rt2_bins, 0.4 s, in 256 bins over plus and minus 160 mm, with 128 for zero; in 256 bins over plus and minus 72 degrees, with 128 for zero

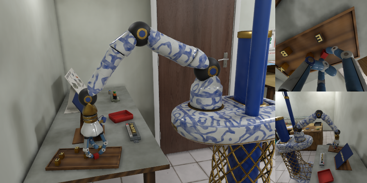R 581 2 34, 0 -1 -100, -39 92 -1, 35, tips 0 28 103, 21 12 147, -21 13 147. Base. Camera 536 836 523, -18 -95 -27, -98 20 -5

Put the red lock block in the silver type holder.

0 128 128 126 128 128 128 192 128 128 128 128 128 128 128 128 128 128 128 128
